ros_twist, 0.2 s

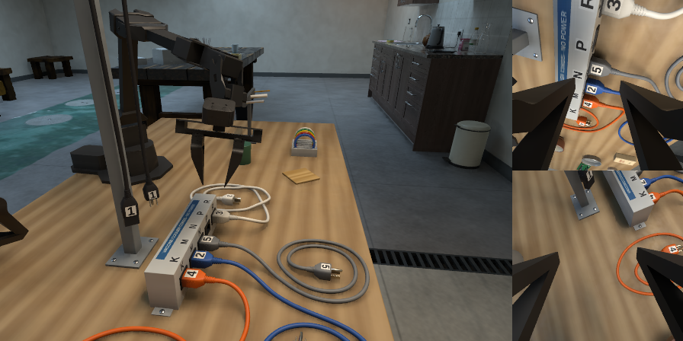R 277 -118 974, 5 63 -77, 97 -23 -12, 66. L 418 170 904, -6 -30 -95, 96 23 -14, 38. Camera 607 -347 1164, -19 89 -41, 98 21 0

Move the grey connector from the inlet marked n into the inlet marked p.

right_twist: {linear: {x: 0.000, y: 0.000, z: 0.000}, angular: {x: 0.00, y: 0.00, z: 0.00}}
right_gripper: {position: 0.066}
left_twist: {linear: {x: 0.024, y: -0.087, z: -0.065}, angular: {x: 0.13, y: -0.37, z: -2.09}}
left_gripper: {position: 0.038}
